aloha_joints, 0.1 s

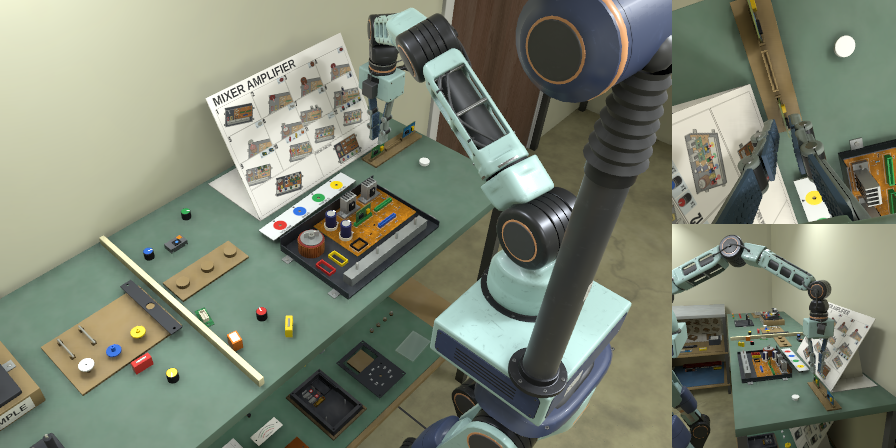R joints 11 58 -28 65 26 63 51, 605 -274 930, 0 -1 -100, -100 0 0, 16. Torso joints 398. Base. Camera -274 790 1904, 51 -53 -68, -72 -70 1
[0.189, 1.010, -0.492, 1.127, 0.457, 1.104, 0.889, 0.12, 0.398, 0.000, 0.000, 0.000]

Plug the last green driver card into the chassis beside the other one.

[0.192, 1.025, -0.486, 1.133, 0.461, 1.082, 0.885, 0.12, 0.398, 0.000, 0.000, 0.000]
